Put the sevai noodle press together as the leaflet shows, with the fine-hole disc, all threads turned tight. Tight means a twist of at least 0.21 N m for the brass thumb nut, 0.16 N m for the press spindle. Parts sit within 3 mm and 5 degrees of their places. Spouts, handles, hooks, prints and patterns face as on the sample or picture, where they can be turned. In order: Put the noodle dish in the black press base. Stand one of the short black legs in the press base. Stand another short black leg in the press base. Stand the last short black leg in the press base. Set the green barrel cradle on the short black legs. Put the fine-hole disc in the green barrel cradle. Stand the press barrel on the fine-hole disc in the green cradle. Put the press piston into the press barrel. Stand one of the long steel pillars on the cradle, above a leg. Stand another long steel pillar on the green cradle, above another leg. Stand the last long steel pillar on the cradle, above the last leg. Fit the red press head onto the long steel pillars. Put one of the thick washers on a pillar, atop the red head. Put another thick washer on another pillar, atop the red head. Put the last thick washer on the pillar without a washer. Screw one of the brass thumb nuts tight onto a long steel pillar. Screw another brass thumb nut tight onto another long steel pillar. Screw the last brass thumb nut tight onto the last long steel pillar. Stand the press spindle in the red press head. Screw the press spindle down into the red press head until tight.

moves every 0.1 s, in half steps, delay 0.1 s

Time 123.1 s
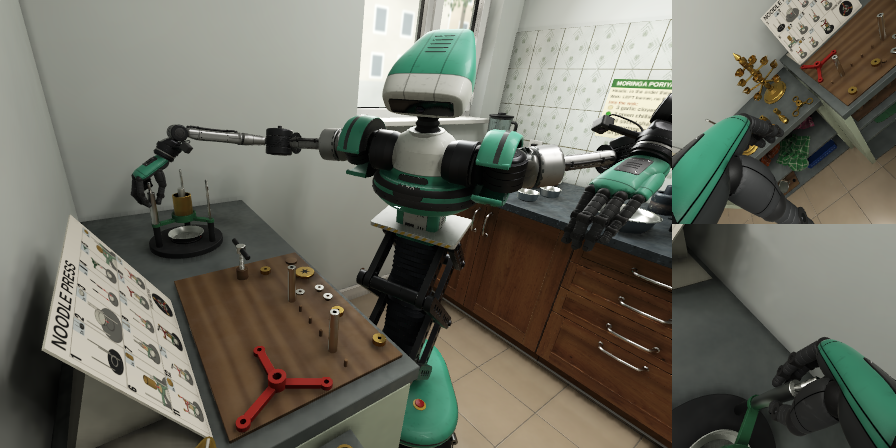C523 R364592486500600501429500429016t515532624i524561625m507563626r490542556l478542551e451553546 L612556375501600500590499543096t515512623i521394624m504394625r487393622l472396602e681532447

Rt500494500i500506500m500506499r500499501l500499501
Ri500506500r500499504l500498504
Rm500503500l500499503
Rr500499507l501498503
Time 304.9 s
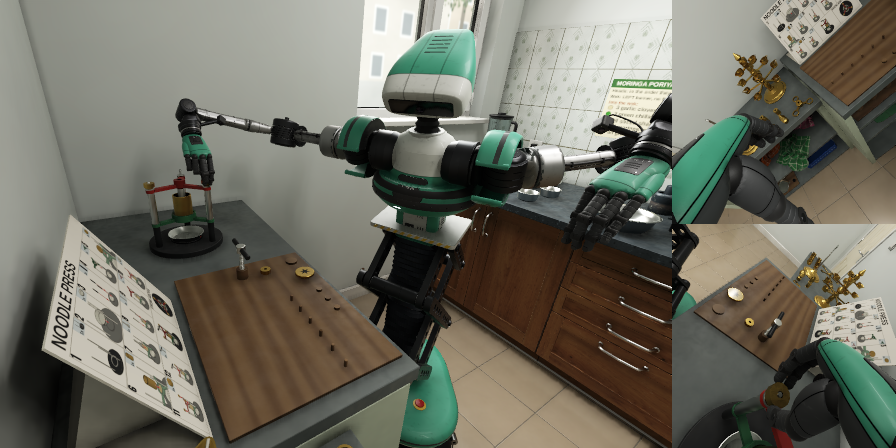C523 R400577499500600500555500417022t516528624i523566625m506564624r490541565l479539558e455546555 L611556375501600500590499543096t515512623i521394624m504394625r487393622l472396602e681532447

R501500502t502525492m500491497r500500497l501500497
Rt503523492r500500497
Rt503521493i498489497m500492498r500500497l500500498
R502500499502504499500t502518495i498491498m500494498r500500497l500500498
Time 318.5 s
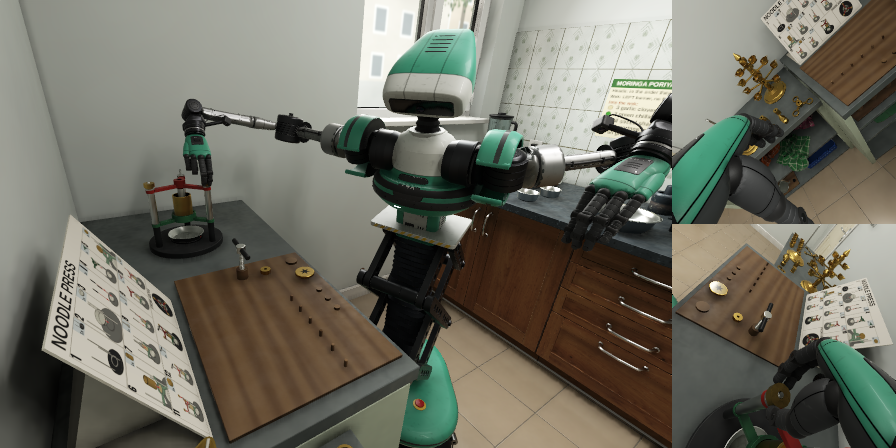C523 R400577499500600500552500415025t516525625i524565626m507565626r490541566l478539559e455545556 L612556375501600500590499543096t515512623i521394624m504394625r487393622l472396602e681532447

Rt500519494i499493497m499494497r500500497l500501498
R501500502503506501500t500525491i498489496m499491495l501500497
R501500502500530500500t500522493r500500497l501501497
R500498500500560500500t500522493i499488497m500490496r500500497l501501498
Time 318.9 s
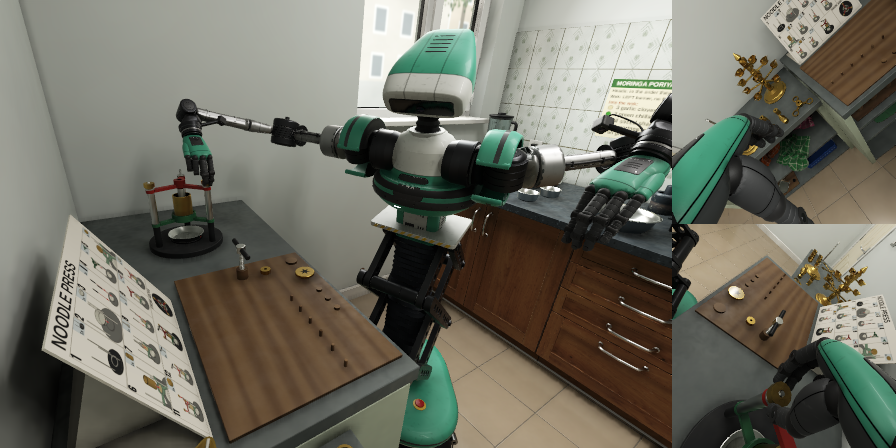C523 R400578500500600500549500413021t516528624i523564625m506564625r490541563l479539556e456545557 L612555375501600500590499543096t515512623i521394624m504394625r487393622l472396602e681532447

R500498500500582500500t501523492r500500497l501501498
R500498500500590500500t501522493r500500497l500500498
R500498500500590500500i498490497r500500497l500500498
R500498500500590500500t502520494i498491497l500500498
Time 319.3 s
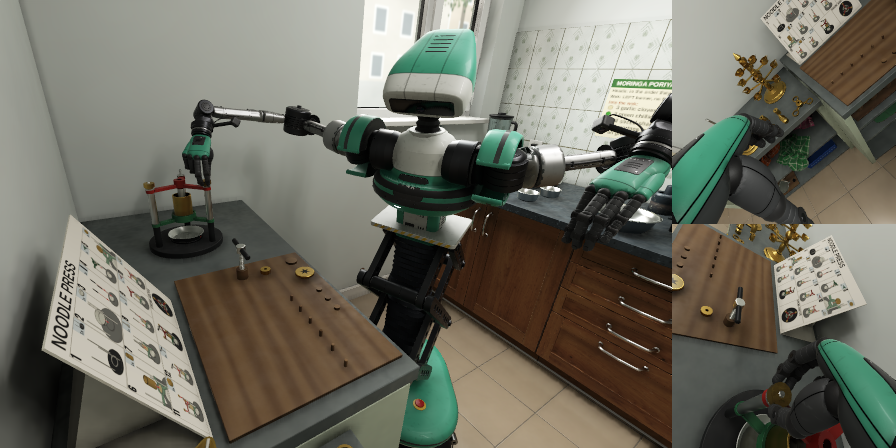C523 R400577500500600501493501400021t514528624i524563625m506565625r490541560l479540554e467534570 L612556375501600500590499543096t515512623i521394624m504394625r487393622l472396602e681532447

R500498500498590501500t503519494m499491497r500501497l500501498
R500498500498590501500i498492497l500501498
R500498500500590500500t503518495
R502498499500590500500r500501499l500501499
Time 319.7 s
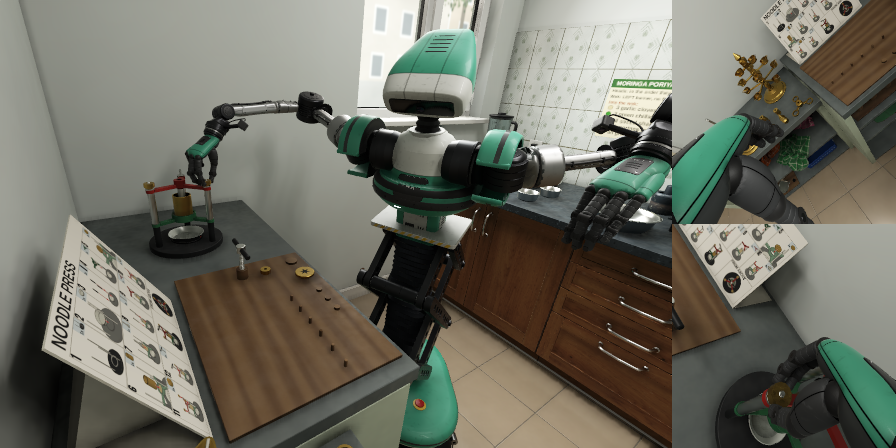C523 R400577500500600500442500418021t514528624i524564625m506565625r490541557l478541552e475525574 L612556375501600500590499543096t515512623i521394624m504394625r487393622l472396602e681532447

R502498499500590500500
R501498497500588500500e519408444
R501498497501564502500
R499498498499532503500e502478480
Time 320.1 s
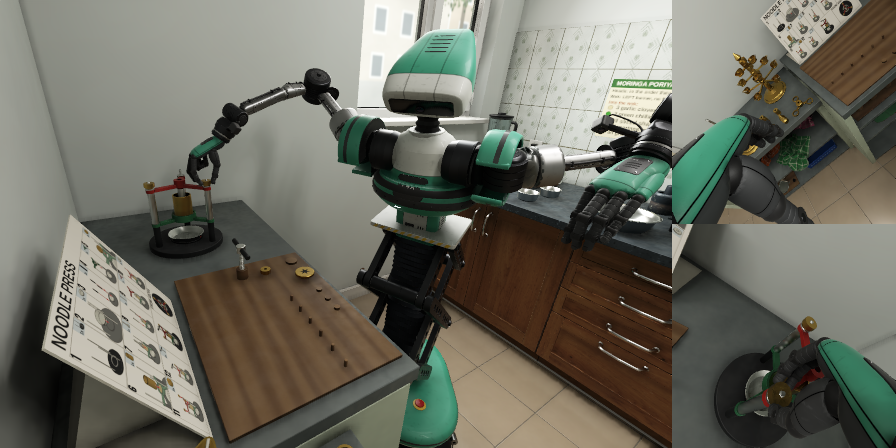C523 R400577499499600501405499468021t514529624i524564625m506565625r490542556l478542551e481504564 L612556375501600500590499543096t515512623i521394624m504394625r487393622l472396602e681532447

R500498500t504519494i499490497m500490496r499501499
hold
hold
Rt502512497i499494499m500493498
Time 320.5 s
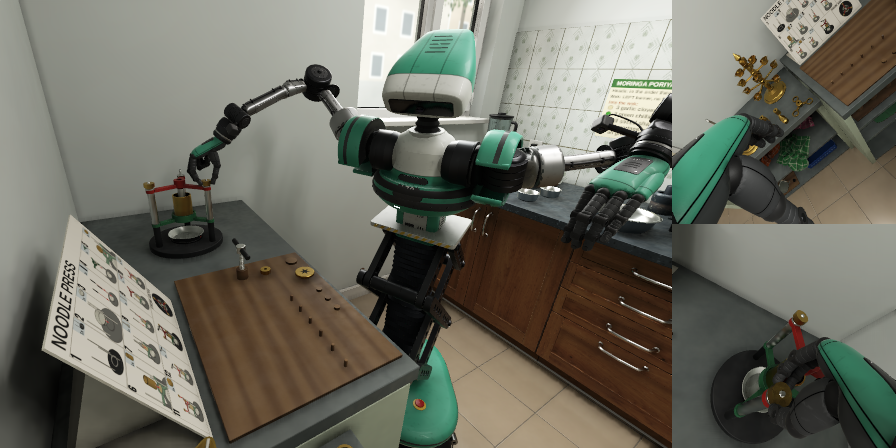C523 R400577500498600500404498471021t515529624i524564625m506565625r490543556l478542551e482503564 L612555375501600500590499543096t515512623i521394624m504394625r487393622l472396602e681532447

R502500499501498497500t500503500i499499500m500499500
R500500500501496497500t500499500i500501500m500501500
R500500500500494500500t500499500i500501500m500501500
R500500500500494500500t500498500i500502500m500502500
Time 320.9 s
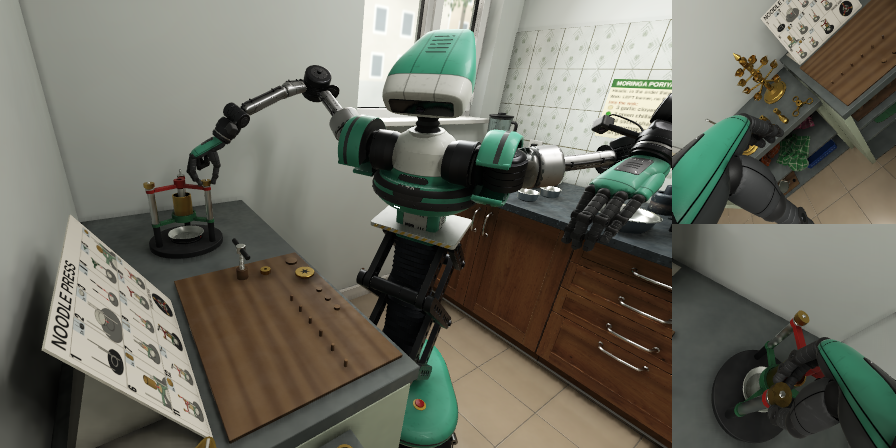C523 R400577499499600500405499470024t514527625i524565625m506567625r490543556l478542551e481504565 L612556375501600500590499543096t515512623i521394624m504394625r487393622l472396602e681532447

R502500499500490500500t500501500i500499500m500499500
R501500502500462500500t500497500i500503500m500503500
R499500503500430500500m500503500
R499500503500410500500m500504500
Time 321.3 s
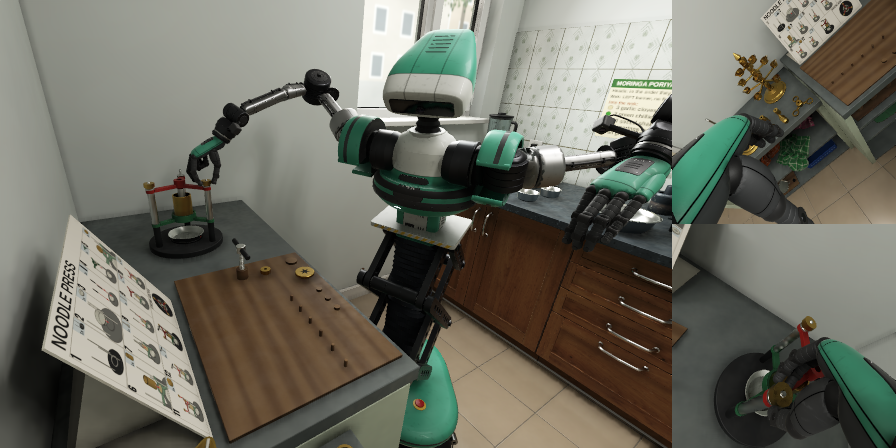C523 R400577500499600501415500447030t514524625i524568625m506569626r490543556l478542551e480511570 L612556375501600500590499543096t515512623i521394624m504394625r487393622l472396602e681532447

R498500501500404500500i500502500m500501500r500498504l500498504
R498500501500398500500t501500500r500499504l500499503
R497500499500394500500r500498507l501498505
R499500498501392502500l500500503
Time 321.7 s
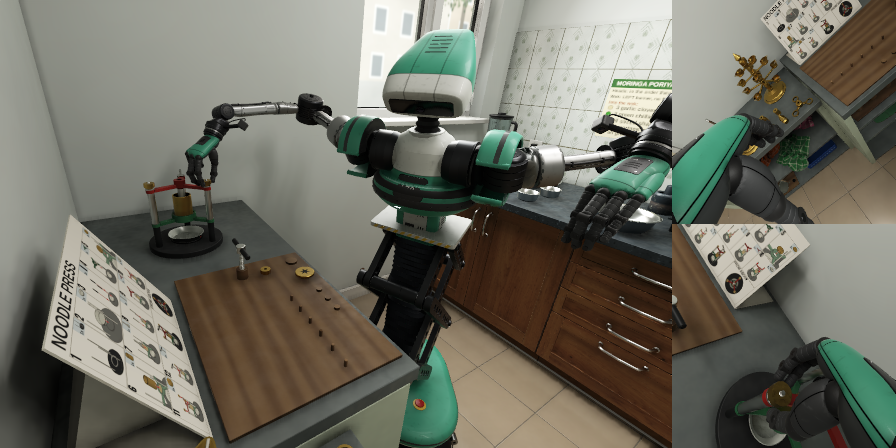C523 R400577500500600500459500409032t514523625i524569625m506571626r490541559l478541554e475526574 L612556375501600500590499543096t515512623i521394624m504394625r487393622l472396602e681532447

R499500498501392502500t501503500i500498500m500498500r500499506l501499505
R498498501501392502500t500506500i500494500m500494500
R499500503502394499500t500506500
R499502503502426499500t500501500i500495500m500494500
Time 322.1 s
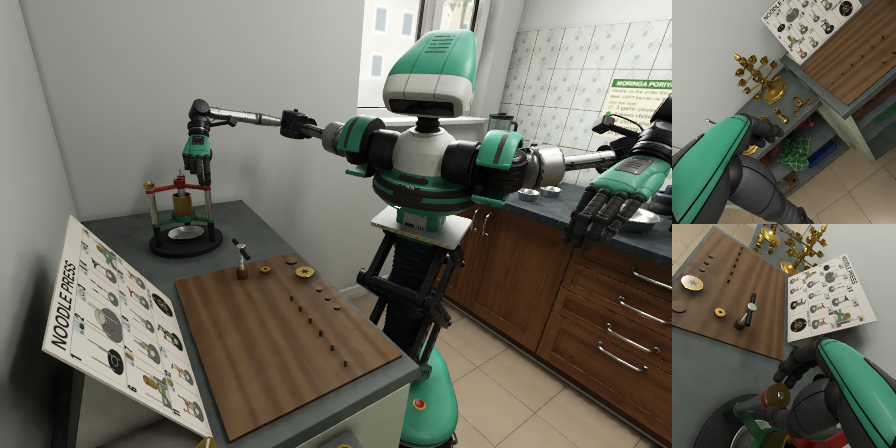C523 R400577500500600500539500408024t516526625i524565626m506566626r490540566l479539559e458543560 L612555375501600500590499543096t515512623i521394624m504394625r487393622l472396602e681532447

Rt500506498i499498499m500498499r500500499
R498502501503498501500t500515496i499495499m500496498r500500497l500500498
R499500503503508501500t500522493i498492497m500493496
R500500500501532502500t500523493i498491497m500492496r500500497l501500497
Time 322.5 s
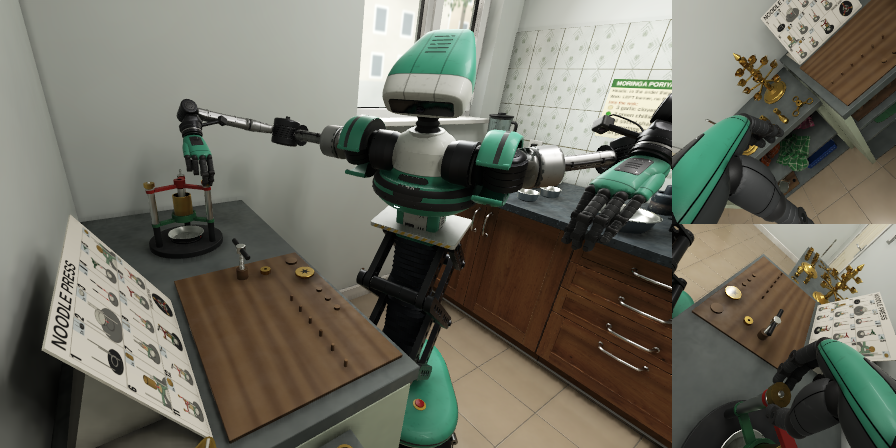C523 R400578500500600500551500414022t516528624i524564625m506565625r490540564l478539558e455545556 L612556375501600500590499543096t515512623i521394624m504394625r487393622l472396602e681532447

R500500500500562500500t500521493r500500497
R500498500500582500500t500522493i499491497m500491497r500500497l501501498
R500498500500588500500i499490497r500500497l501501498
R500500500500588500500r500500497l500500498
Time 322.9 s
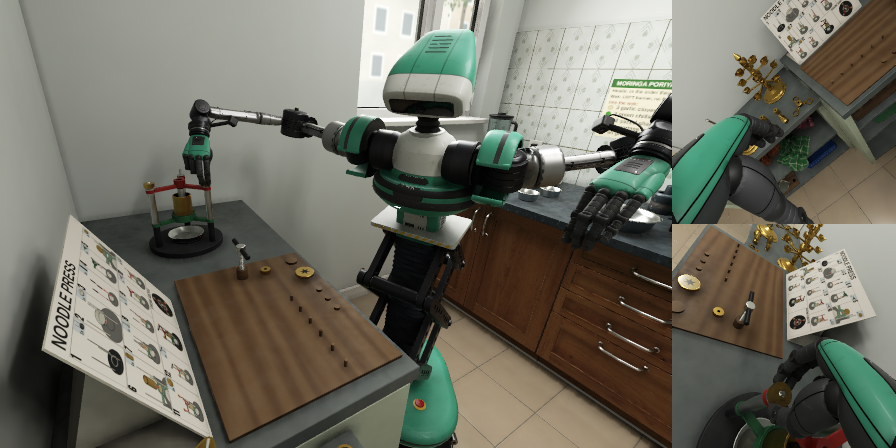C523 R400578500500600501504501400021t514528624i524563625m507565625r490540561l479540555e465536568 L612556375501600500590499543096t515512623i521394624m504394625r487393622l472396602e681532447

R500500500498588501500i498491497m499490496l500500498
R499500498498588501500t503520493r500501497l500500498
R499500498500588500500
R500498500500588500500t504520494i499493498l500501498
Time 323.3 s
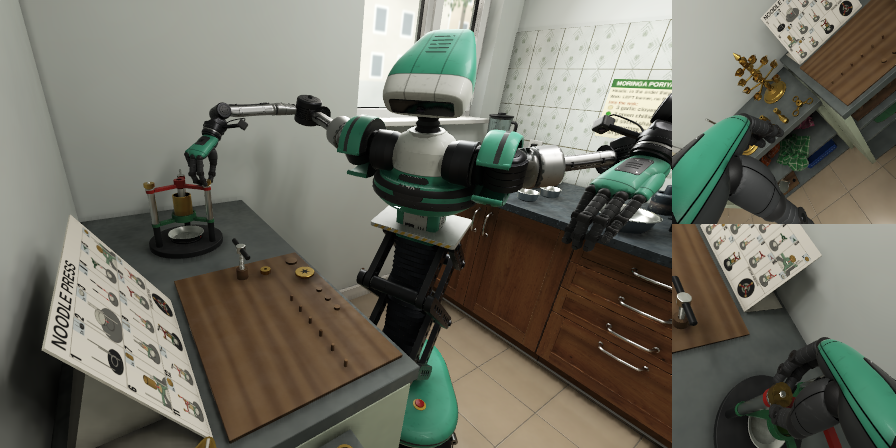C523 R400577500500600501447500415021t513529624i524563625m506565625r490540558l479540552e476524574 L612556375501600500590499543096t515512623i521394624m504394625r487393622l472396602e681532447

R500498500500588500500
R500498500500588500500t505521494i498492498r500501499l500501499
R500498500500586500500t505517495i498493498m500491497e517410443
R500498500498560501500t502507498i499497499m500496499
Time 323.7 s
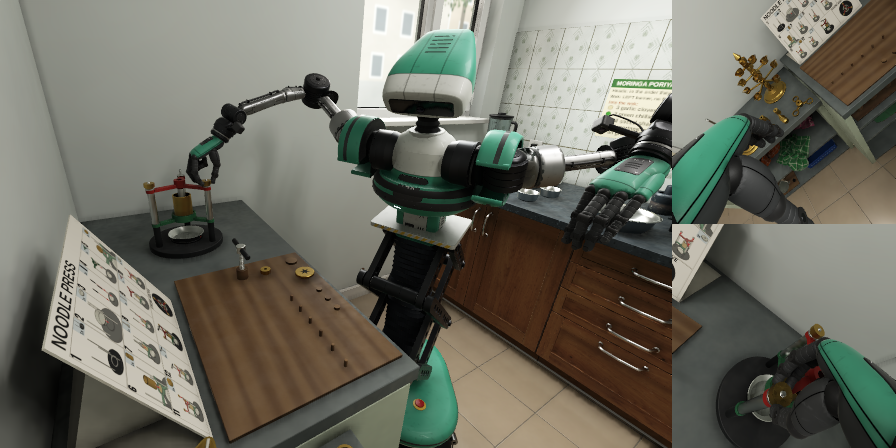C523 R400577499499600501409500459021t512529624i524563625m506566625r490541556l478541551e481506566 L612556375501600500590499543096t515512623i521394624m504394625r487393622l472396602e681532447

R498500501t501499500i501500500m500499500r500499501
Rt501498500i500501500m499500500
R499500503500498500500t501498500i500503500m499501499
R501500502500496500500t501498500i500503500m500502499
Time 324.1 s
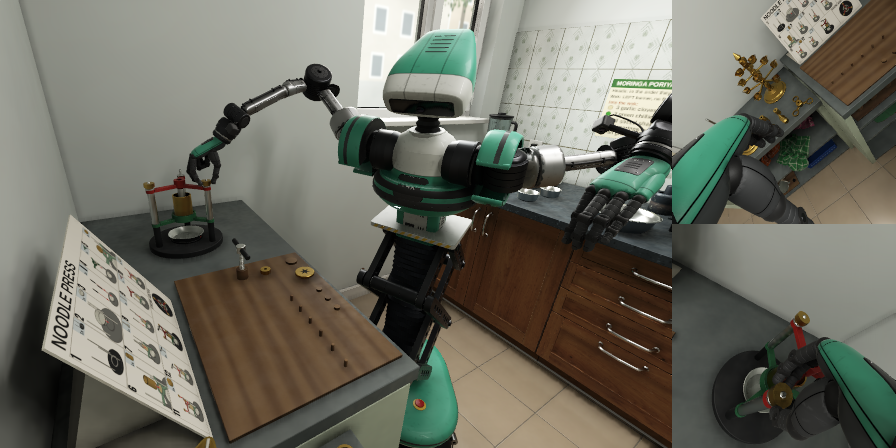C523 R400577499499600500405499470025t512526624i524565625m506568625r490540557l478541551e482503564 L612556375501600500590499543096t515512623i521394624m504394625r487393622l472396602e681532447

R500500500500492500500
R500498500500472500500t500497500i500503500m500503500
R499498503502444499500m500501500r500500501l500499501
R499500503499420498500t501498500r500500502l500500503
